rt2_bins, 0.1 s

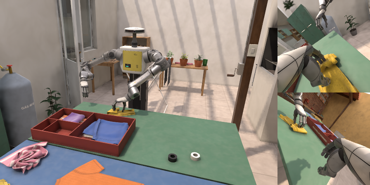R 538 -330 902, 22 14 -97, 82 52 26, 40, tips 14 23 134, 25 79 135, 7 79 136, -11 79 131. L 601 41 837, 4 -19 -98, -17 97 -19, 59, tips 12 -13 134, 25 -89 135, 7 -88 135, -11 -89 131. Base. Camera 2098 689 1595, -90 -28 -34, -30 95 2

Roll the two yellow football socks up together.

0 128 128 128 128 128 128 157 128 128 128 128 128 128 128 128 128 128 128 128 128 128 128 128 128 128 110 128 128 128 128 128 128 128 128 128 128 128 128 128 128 128
